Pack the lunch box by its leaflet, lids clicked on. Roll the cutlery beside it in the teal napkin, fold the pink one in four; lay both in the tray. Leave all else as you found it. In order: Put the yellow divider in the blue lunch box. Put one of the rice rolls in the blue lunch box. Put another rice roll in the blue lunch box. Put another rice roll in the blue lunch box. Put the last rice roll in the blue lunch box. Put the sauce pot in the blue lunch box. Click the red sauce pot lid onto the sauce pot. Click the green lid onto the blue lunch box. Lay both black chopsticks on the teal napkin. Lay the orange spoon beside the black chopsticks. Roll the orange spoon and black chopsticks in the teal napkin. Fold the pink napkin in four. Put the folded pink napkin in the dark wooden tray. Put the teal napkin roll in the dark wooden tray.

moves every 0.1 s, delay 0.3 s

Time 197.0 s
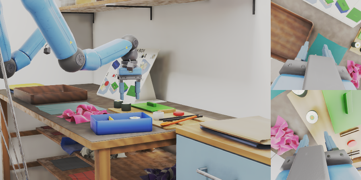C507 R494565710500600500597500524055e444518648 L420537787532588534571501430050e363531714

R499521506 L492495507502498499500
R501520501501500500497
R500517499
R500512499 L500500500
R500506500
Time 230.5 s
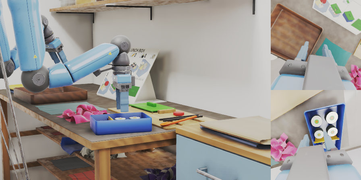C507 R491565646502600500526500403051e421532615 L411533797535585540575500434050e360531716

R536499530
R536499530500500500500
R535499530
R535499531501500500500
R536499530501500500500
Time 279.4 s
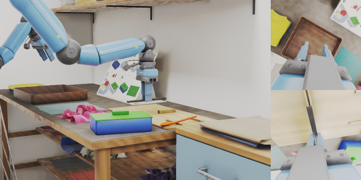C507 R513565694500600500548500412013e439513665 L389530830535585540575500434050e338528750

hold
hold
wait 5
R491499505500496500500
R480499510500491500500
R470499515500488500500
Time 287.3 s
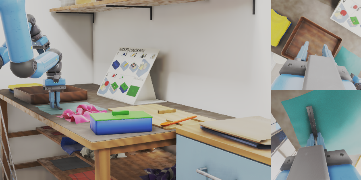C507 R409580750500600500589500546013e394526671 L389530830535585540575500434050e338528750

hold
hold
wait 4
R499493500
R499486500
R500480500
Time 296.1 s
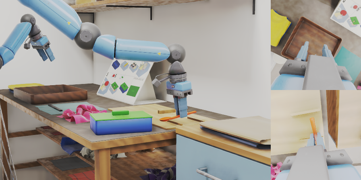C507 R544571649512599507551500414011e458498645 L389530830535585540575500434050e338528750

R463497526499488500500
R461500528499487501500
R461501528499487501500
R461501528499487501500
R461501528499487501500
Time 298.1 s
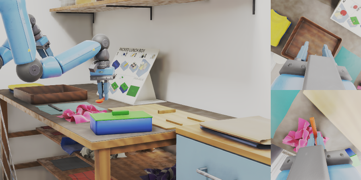C507 R467564704504600504599497486011e403528655 L389530830535585540575500434050e338528750

R462500527499487501500
R462500527499487501500
R462500527499487501500
R462500527499487501500
R462500527499487501500
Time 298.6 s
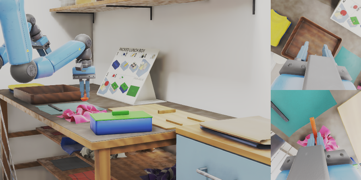C507 R443564720502600503599498513011e397529657 L389530830535585540575500434050e338528750

R462500527499487501500
R463500527500488501500
R466504524500489501500
R472509520499490501500
R484515511
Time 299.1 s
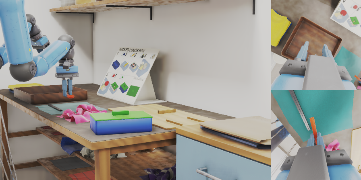C507 R424564734501600501594499535011e396528662 L389530830535585540575500434050e338528750

R495518503
R500516500501500500500
R501511500
R500506500
hold
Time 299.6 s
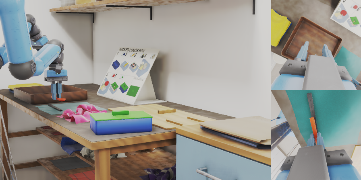C507 R412571742500600499588501547011e394527666 L389530830535585540575500434050e338528750

hold
hold
R500501500
R500503500
R500505500
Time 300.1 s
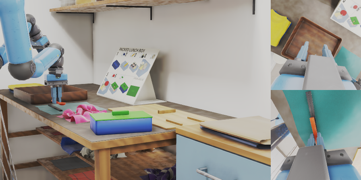C507 R412574742500600500588500547011e394527666 L389530830535585540575500434050e338528750

R499506501
R499507501
R499507501
R500505501
R500503501
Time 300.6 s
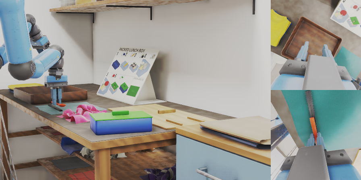C507 R412576743500600500588500547011e394527665 L389530830535585540575500434050e338528750

hold
hold
hold
R500500500500500500517
hold
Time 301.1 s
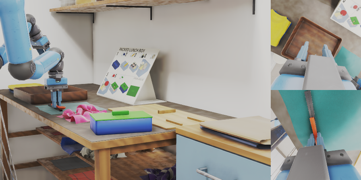C507 R412579743500600500588500547011e394527666 L389530830535585540575500434050e338528750

hold
hold
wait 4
R500499499 L500503495500504501500
R500498499 L501506490499509503497
R500497500 L501509485499512504500
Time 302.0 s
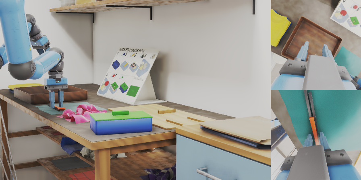C507 R412579743500600500588500547028e394527666 L389530830535585540575500434050e338528750

R500497500 L501511482499515505500
R500496500 L501513481499517506500
R500496500 L500513481499517506500
R500496500 L500512480499517506497
R500496500 L501512480499517506500
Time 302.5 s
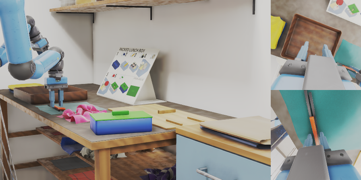C507 R412578743500600500588500547028e394527666 L389534824536587533562503422050e337529747

R500496500 L501513481499516505500
R500496500 L500513481498516505497
R500497500 L500512480498517506500
R500497500 L500512480499517506500
R500496500 L500513481499517506500
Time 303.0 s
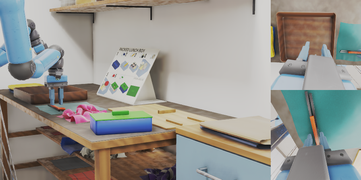C507 R412575743500600500588500547028e394527666 L389541813535592520533508406044e335529743

R500496500 L500512481499517506497
R499497499 L500512481499516506500
R499497499 L499512481499516505500
R500497499 L499512481498517505500
R500497499 L499512481498517506497
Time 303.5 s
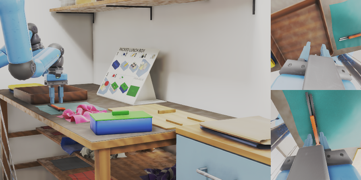C507 R412574743500600500588500547028e394527666 L389548803528596507500507400038e333530740

R500498499 L500513481499516506496
R500498498 L500513481499516505500
R500496496 L500512480500517505500
R500496493 L500511479501517505500
R500497486 L500509477501516504500
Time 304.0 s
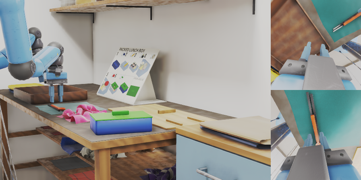C507 R412572743500600500588500547028e394527666 L389555792518598497468503405034e332530737

R501498480 L501508476502516503497
R501499478 L502508476503516502496
R500500478 L501509476502516503500
R500500478 L501508476502516503500
R501500478 L502508477502515502500
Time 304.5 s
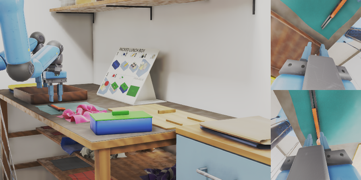C507 R412571737500600500588500547028e393528661 L389561780508600495439501420031e328530733

R501500478 L502509477502515502500
R500501479 L501510478503515503497
R500504483 L501512483502512502500
R501507489 L501514488501508501500
R500509495 L501515494
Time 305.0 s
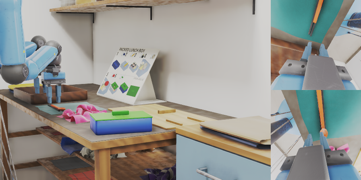C507 R412571724500600500588500547028e391530649 L390566767502600498418501442030e322529730

R500510499 L500515499
R500509500 L500512500
R500506500500501500500 L500508500
L500504500
hold
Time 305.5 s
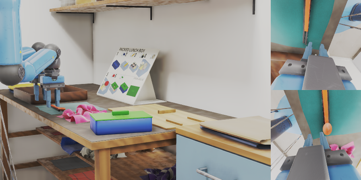C507 R412575719500600500588500547028e389530644 L390574761500600500412500453027e318529730

hold
R500502500 L499501500
R500504500 L499503501
R500505499 L499506501
R500506499 L499507501
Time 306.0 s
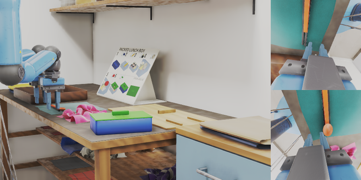C507 R413576719500600500589500546028e389530644 L390576761500600500412500453027e318529730

R500507499 L499507501
R500507499 L499506502
R500505499 L499505501
R500503500 L499504500
R500502500
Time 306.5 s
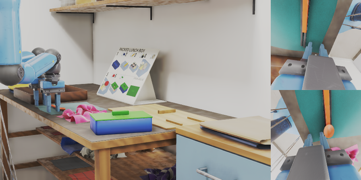C507 R413580719500600500589500546028e389530643 L390580762500600500412500453027e317529729

hold
hold
R500501500500500500493 L500501501500500500494
hold
hold
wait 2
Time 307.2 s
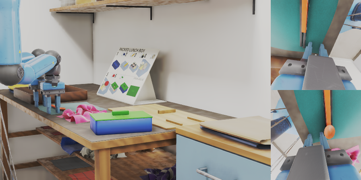C507 R413581719500600500589500546028e389530643 L390581762500600500412500453027e317529729

hold
R501501500500500500496 L501501501500500500496
R502501501 L502501501
R502501501500500500494 L503501501500500500494
R503501502 L503501502
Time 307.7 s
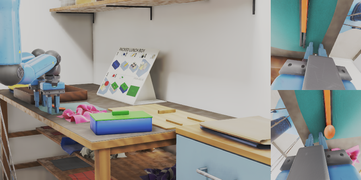C507 R413581719500600500589500546018e389530643 L390581762500600500412500453018e317529729

R503501502500500500497 L503501502500500500497
R503501501 L503501502
R503501501500500500497 L503501502500500500497
R503501502 L504501502
R503501502500500500495 L504501501500500500495
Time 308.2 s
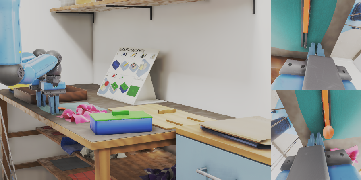C507 R414581719500600500588500547009e389530644 L391581763500600500412500453009e318529730

R504501502 L503501501
L502501501
L502501501
hold
hold
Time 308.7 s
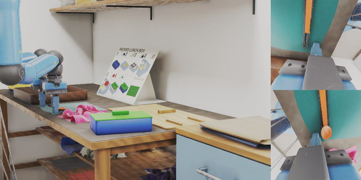C507 R415581720500600500588500547000e389530645 L392581763499600500412499453000e320529730

R501500500 L501500501
R501498500 L501498501
R501495501 L501495500
R500493501 L500494500
R500494500 L500495500
L500496500
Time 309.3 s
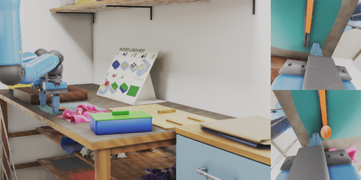C507 R415580720500600500588500547000e389530644 L392580764499600500412499453000e320529730

R500498500
R500499500
hold
hold
R500495500500500500510 L500495500500500500510
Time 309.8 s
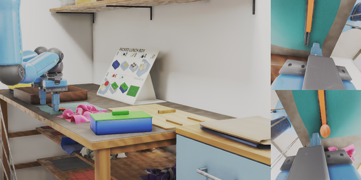C507 R415578720500600500588500547000e389530645 L392578764500600500412500453000e321529731

R501490500500500500517 L501489500500500500517
R507487504 L508486504
R516487509499500500532 L516487508500500500526
R527492516 L527492514
R535498520500500500525 L536498519500500500516
R538500522 L540500521
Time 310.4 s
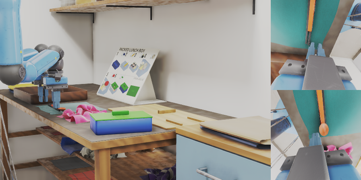C507 R417574721500600500588500547014e391530649 L395574765500600500412500453024e325530733

R538500522500500500516 L539500520500500500517
R538499521 L538499519
R538499521500500499517 L538499519500500499517
R537500522 L539499520
R535501520500500500504 L537501519501500500504
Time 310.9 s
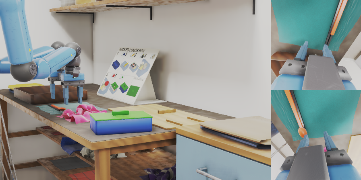C507 R435573731499600500588501547060e398528662 L412573774499600500412499453060e342529741

R525506514 L525506513
R513511507 L512511506
R503511502 L503511502500500499500
R499507500 L500507500
L499503499
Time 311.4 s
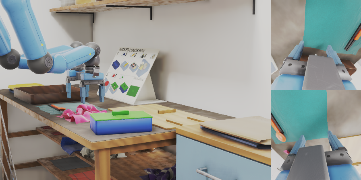C507 R454574742499600499588501547079e410522676 L432574784499600500412499453080e360523749

hold
L500501500
hold
hold
R499501499 L499500499
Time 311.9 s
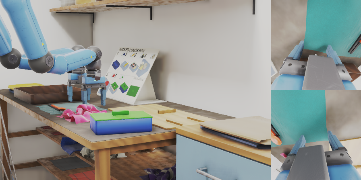C507 R454577742500600500588500547079e410522676 L433577784500600500412500453080e361523750

R498503499 L498502499
R498504499 L497504499
R497505498 L497505499
R497506498 L498505499
R497505498 L497505498
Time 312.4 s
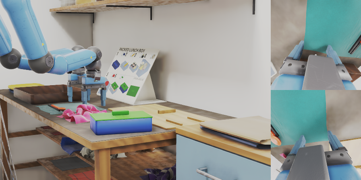C507 R454578742500600500588500547079e410522676 L432578784500600500412500453080e360523749

R497504499 L497504498
L498503499
R499502499
hold
hold
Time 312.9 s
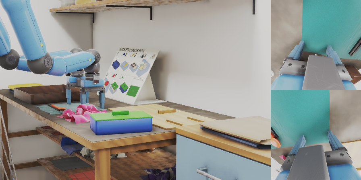C507 R453581741500600500588500547079e409523675 L431581783500600500412500453080e359524749

R499502500500500500493 L499501499500500500492
hold
R499502499
hold
hold
hold
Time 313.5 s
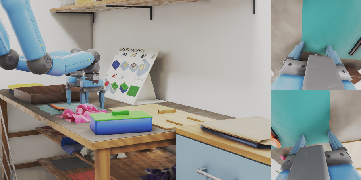C507 R453581741500600500588500547079e409523674 L431581783500600500412500453080e358524749

R499502500500500500496 L500501500500500500497
R499502499 L499501500
R498502499500500500494 L498501500500500500493
R498502499 L498502499
R498502499500500500495 L498501499500500500496
